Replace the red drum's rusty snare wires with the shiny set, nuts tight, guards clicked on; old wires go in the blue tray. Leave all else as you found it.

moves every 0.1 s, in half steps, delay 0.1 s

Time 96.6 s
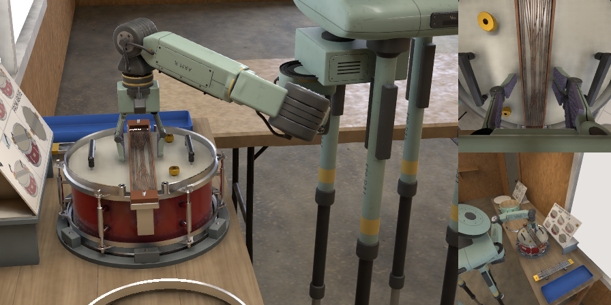C524 R451666621500600500401500486068e531630586

hold
R500498500500500500475
hold
R500500500
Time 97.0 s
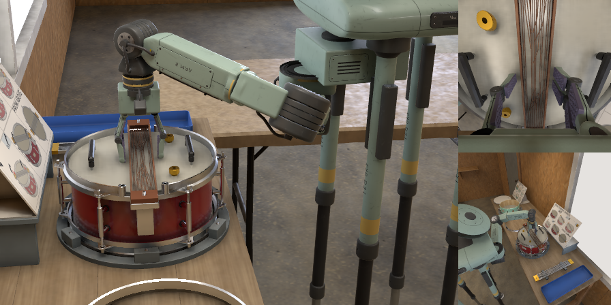C524 R452666621500600500401500486064e531630586

hold
hold
hold
hold
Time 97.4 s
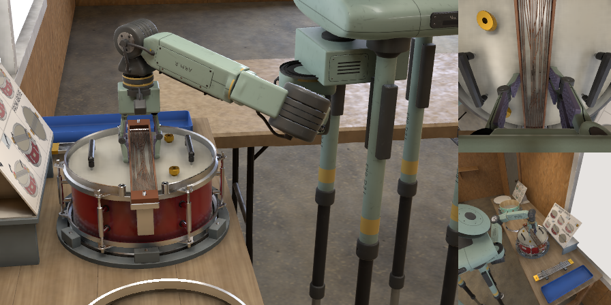C524 R452666621500600500401500486051e531630586

hold
hold
hold
R500498500
R500494500
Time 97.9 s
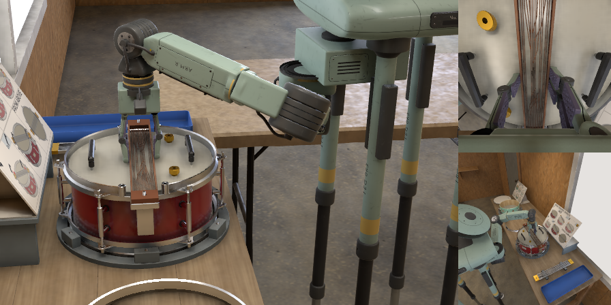C524 R452666621500600500401500486051e531630586

R500488500
R500482500e496498501
R500476500
R500472500
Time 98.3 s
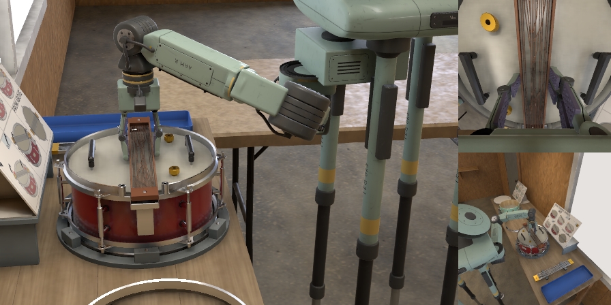C524 R452663620500600500401500486051e531629587

R500466500
R500464500
R500472500
R500480500
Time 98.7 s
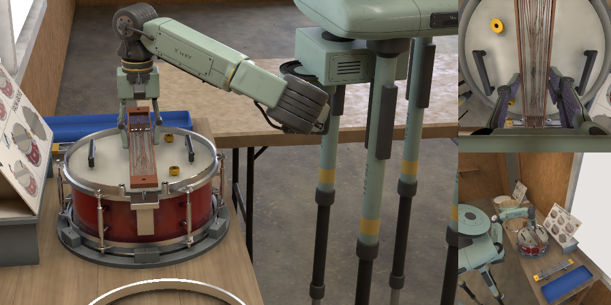C524 R451656620500600500401500486051e530625588

R500490500
hold
hold
R494500521500508500500
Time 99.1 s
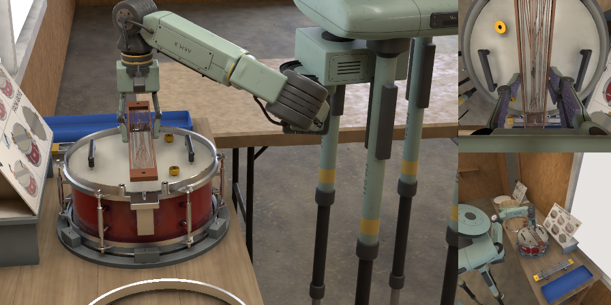C524 R452654620500600500401500486051e530625589

R488498546500518500500
R478498579500530500500
R470500605500540500500e427498520
R467500616500546500500
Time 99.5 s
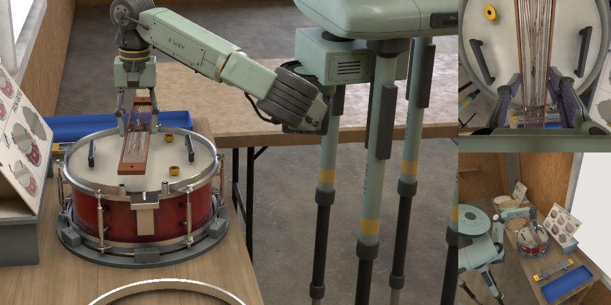C524 R448654633500600500400500503051e519624592

R468500618500548500500
R466498621503548501500
R466498621503546501500
R466498621501546502500e411498561
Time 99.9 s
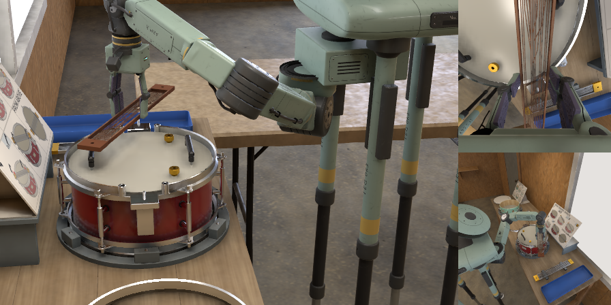C524 R440654660500600500408500539051e500621602

R464500621501548502500
R465500617502546499500
R466498619502546499500
R466498621501546502500
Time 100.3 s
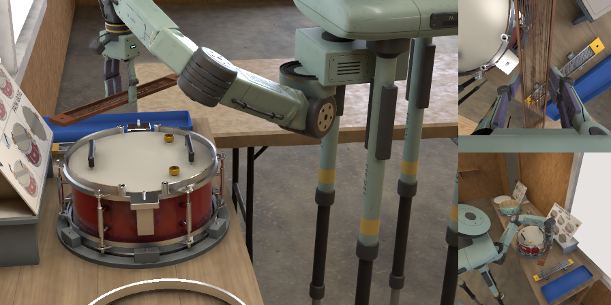C524 R433654686501600500428501569051e480621620

R468502618501546504500
R467512616501544502500e439514594
R467526610501536502500e444522592
R466546608503532501500
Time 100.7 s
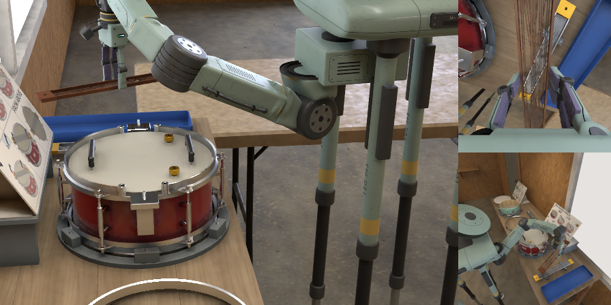C524 R425657715501600499458501591051e467623641

R470558605503528501500
R471562602501526502500
R470562601501524502500
R473562585501520502500
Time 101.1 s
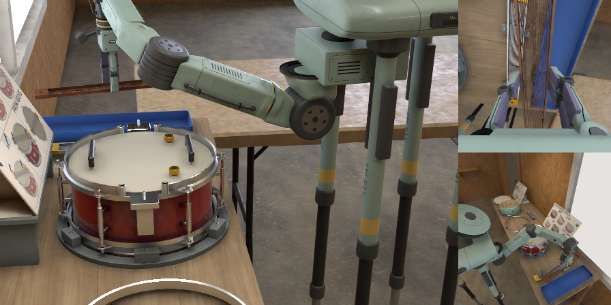C524 R419670739501600499478501597051e459630661

R478558562501516502500
R489546535503510501500
R494530513
R497514499
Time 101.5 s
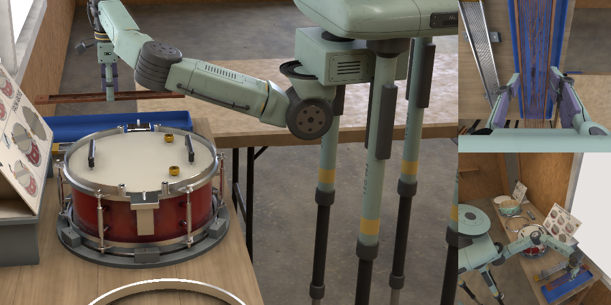C524 R416680748500600500486500599051e457635669

hold
hold
hold
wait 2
R498512501
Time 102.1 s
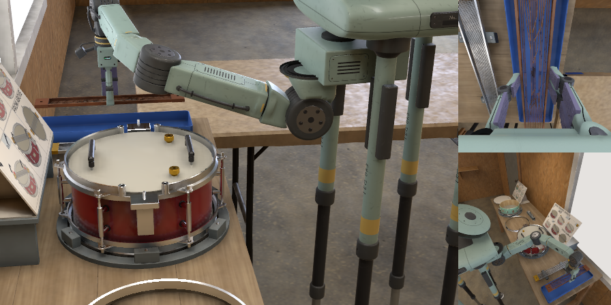C524 R416681747500600500486500599051e457636669

R496530501
R494550500
R494564500
R496568499
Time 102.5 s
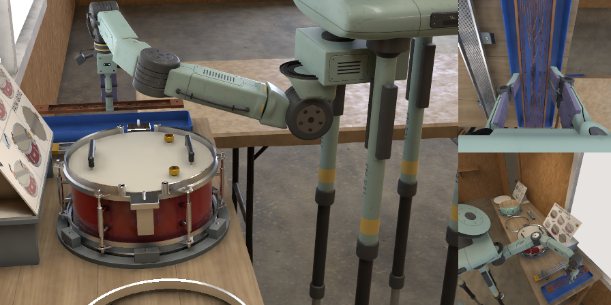C524 R415689748500600500486500599051e455641668

R498560501
R500548500
R500536500
R500520500
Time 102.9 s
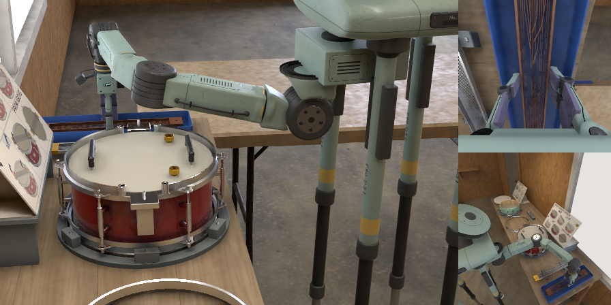C524 R414703748500600500486500599051e454646667

R500508500
hold
R500502500500500500500
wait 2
R500502500500500500517
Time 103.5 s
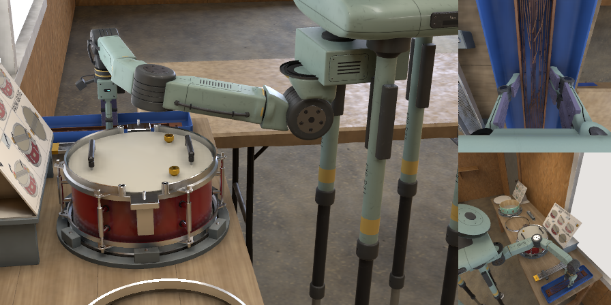C524 R414704748500600500486500599051e454646667

hold
hold
hold
hold
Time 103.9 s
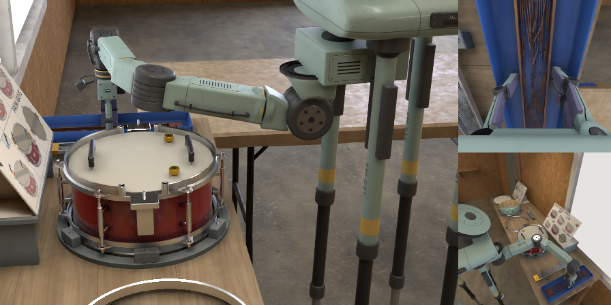C524 R414704748500600500486500599069e454647667

hold
R500494500
R500482500
R500464500
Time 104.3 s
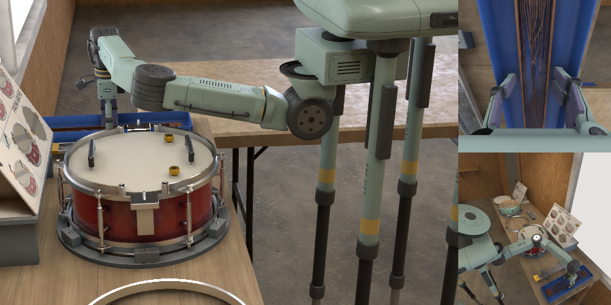C524 R414702748500600500486500599068e454646667

R501446502
R504440492
R511448475
R520462451
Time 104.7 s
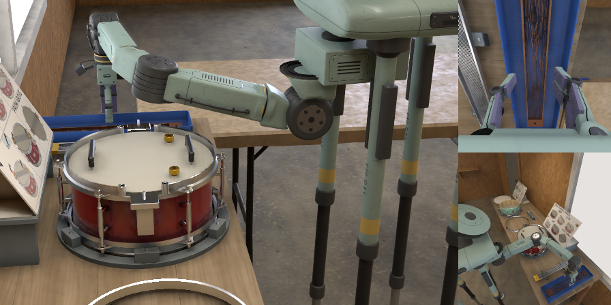C524 R415690745500600500486500599068e456640665

R528478425e511494420
R535490410
R537494403
R537496408
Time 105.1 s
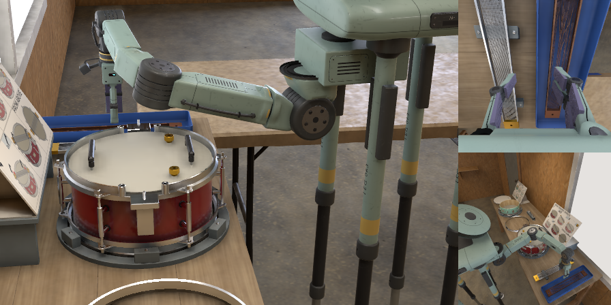C524 R424687724499600500486500599068e460638645

R532498418
R523504437
R515508463
R506506487
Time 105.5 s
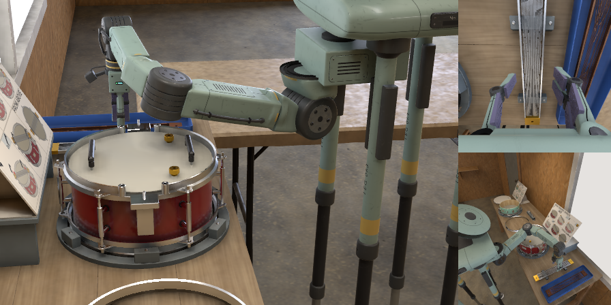C524 R428687713499600500486499599068e465638631

R501504497
hold
hold
hold
hold
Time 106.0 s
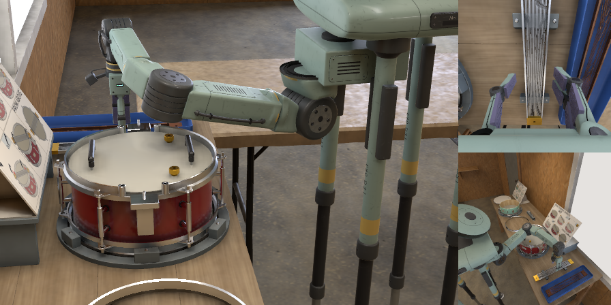C524 R428688713500600500486500599068e465638631

R500508500
R503520501
R503532501
R501540502
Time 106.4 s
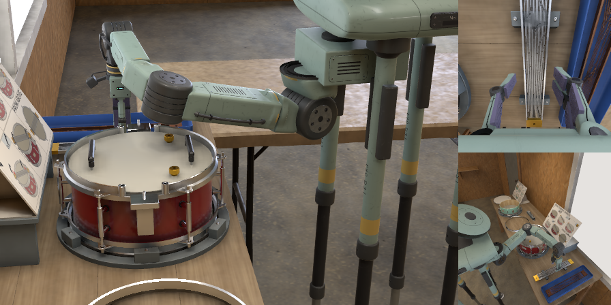C524 R428692713500600500486500599068e465640631

R500538500500502500500
R503534501
R502524499
R500514500
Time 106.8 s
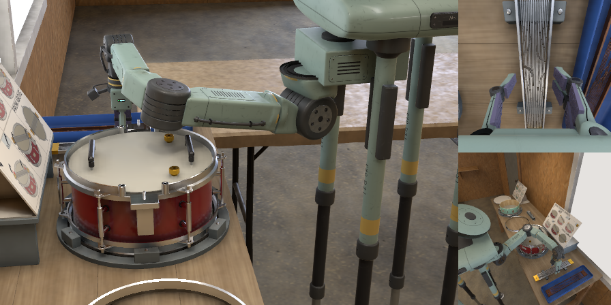C524 R429699713500600500487500599068e464643630

hold
R500502500
R500500500500500500474
hold
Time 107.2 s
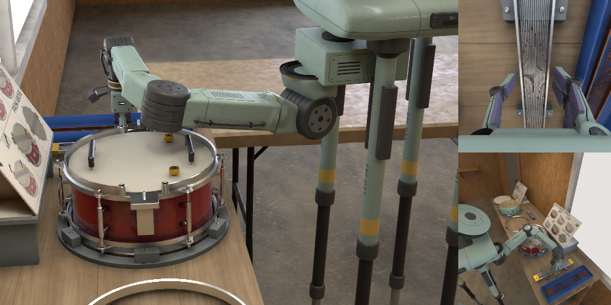C524 R429700713500600500487500599068e464644630

hold
hold
hold
hold
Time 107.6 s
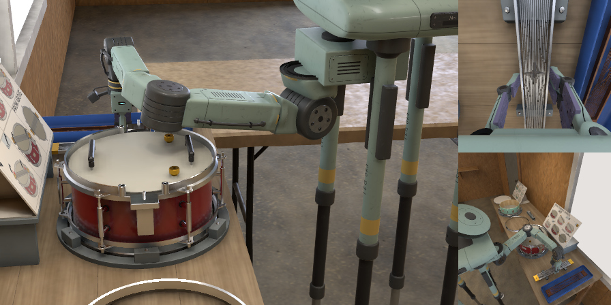C524 R429700713500600500487500599052e464644630

hold
hold
hold
hold
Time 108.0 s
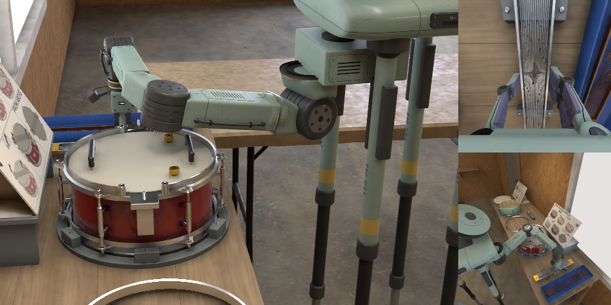C524 R429700713500600500487500599051e464644630

R500492500
R500478500
R500450500
R500424500e504470507
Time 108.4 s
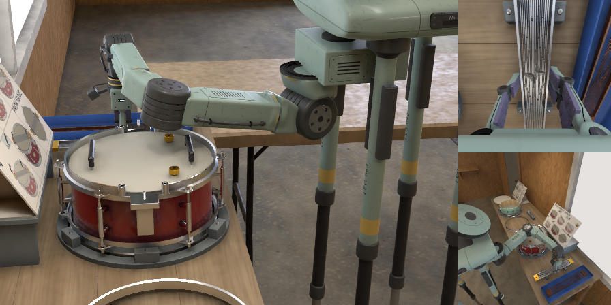C524 R429695713500600500486500599051e465641631

R500402500
R499386498
R503382495500498500500
R504392486500494500500
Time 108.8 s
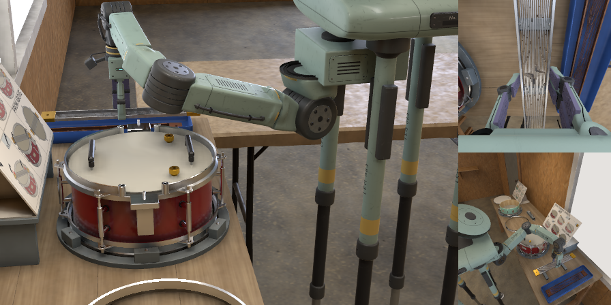C524 R429671713500600500486500599051e467631633

R510406459498486501500
R517430431498476501500
R522454408500464500500e549482433
R525476397499456498500e555494425
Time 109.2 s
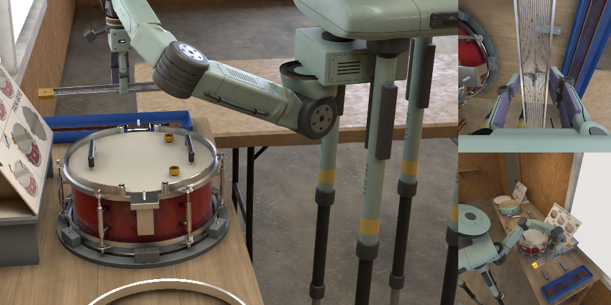C524 R432655699499600500468499595051e476623625

R527492392499450498500
R527498390499444498500
R527500390499444498500
R527500392499444498500
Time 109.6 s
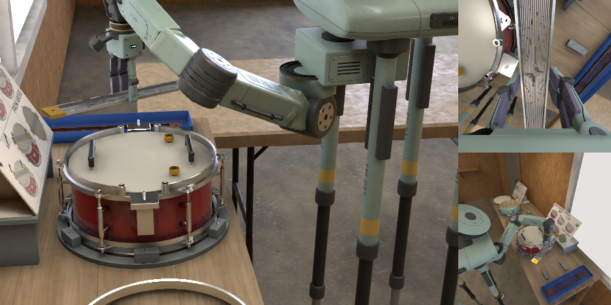C524 R438654675499600500434499575051e491622608

R527500390500444500500e581502439
R525500391500446500500e580504448
R527500390499444498500e580504456
R527500392499444498500
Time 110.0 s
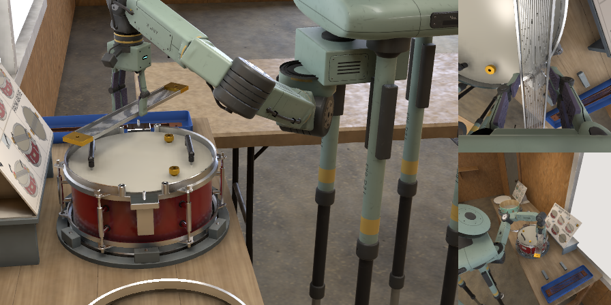C524 R444654651500600501408499539051e510622596

R526500394499446498500
R526500394498446501500
R524504401498450501500
R520508415499458498500
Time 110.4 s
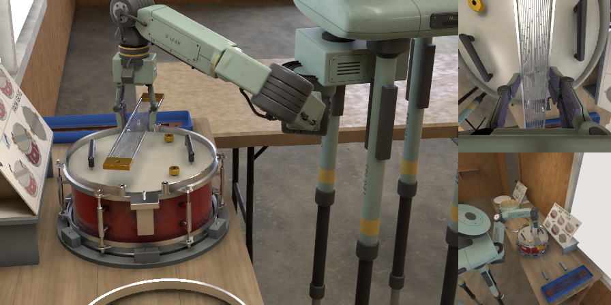C524 R450654626499600500400499496051e527623590

R512518448499472498500
R504526475498486501500
R502524493e503516491
R500516500500500500500e499516492
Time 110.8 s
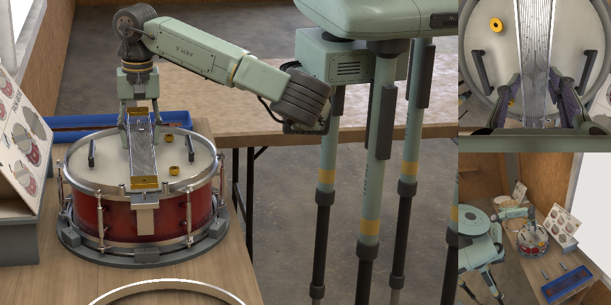C524 R451659620500600500401500486051e532625588

Re499506498
R500502500
hold
hold
hold
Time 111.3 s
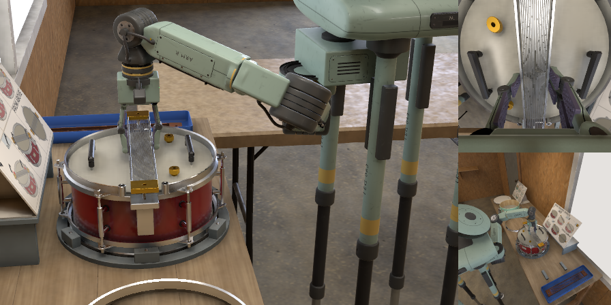C524 R451660620500600500401500486051e532626588

R499500504
R499504504
hold
R500504500
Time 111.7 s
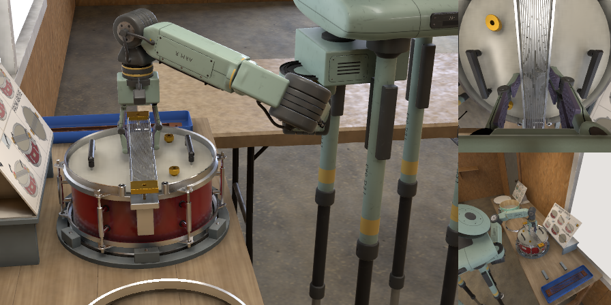C524 R451661621500600500401500486051e531626588

R500508500
R500512500
R500516500
R500518500
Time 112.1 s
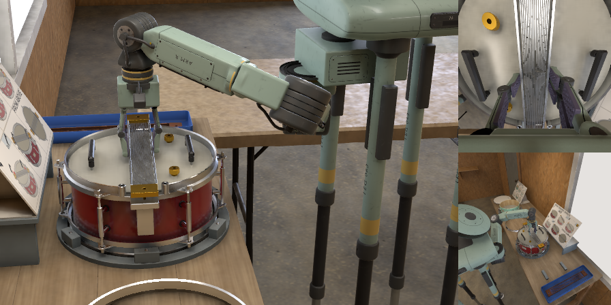C524 R451663621500600500401500486051e532627587

R500514500
R500508500
hold
hold
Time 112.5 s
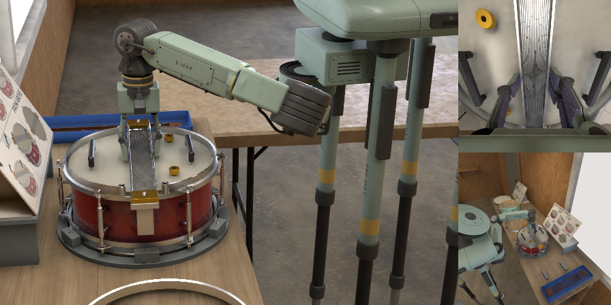C524 R451666621500600500401500486051e532628587

R500500500500500500515
hold
hold
hold
hold
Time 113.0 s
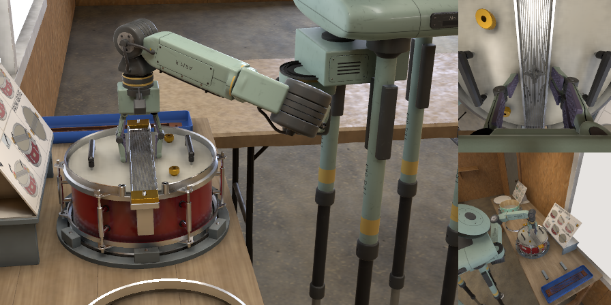C524 R451666621500600500401500486066e532628587

hold
hold
R500490500
R501476502500500500467
R503460503
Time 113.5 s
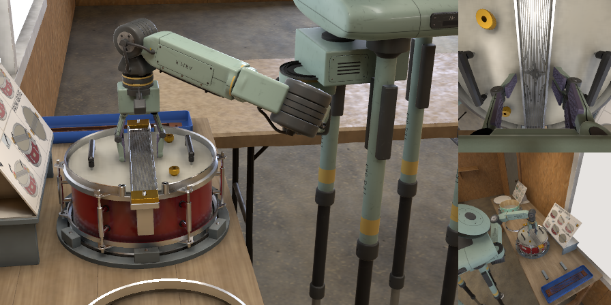C524 R451664621500600500401500486066e532627588

R505452509
R516458530
R530474553
R540488571
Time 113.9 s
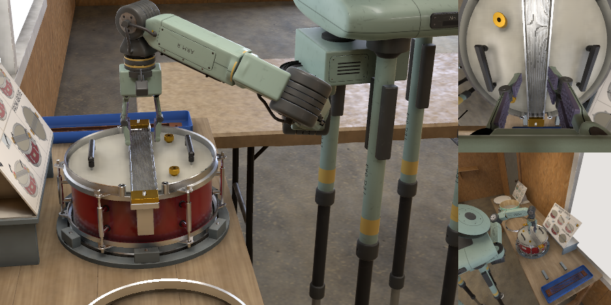C524 R454655626500600500401500486039e532621590

R545498580
R543508572e505492503
R533514554
R516516530
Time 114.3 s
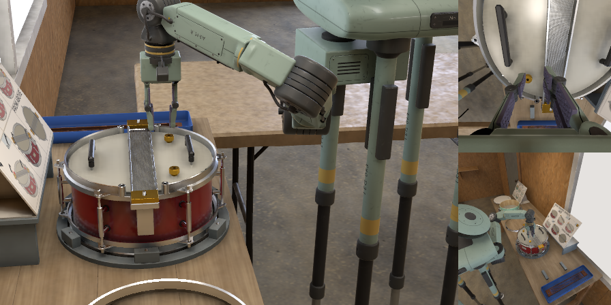C524 R464656642499600499401499486033e534619591

R506514513
R501510504
hold
hold
